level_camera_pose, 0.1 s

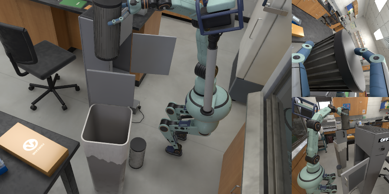R -126 468 1013, -98 19 -10, -19 -54 82, 123, tips 0 -81 146, 40 26 148, -70 39 147. Camera 1869, 7 71 70, 100 -10 0
R468617503402519490481446582123t500500500i500500500m500500500

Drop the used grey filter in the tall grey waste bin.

R467609487403514480476449583108t497530505i487493498m539464503
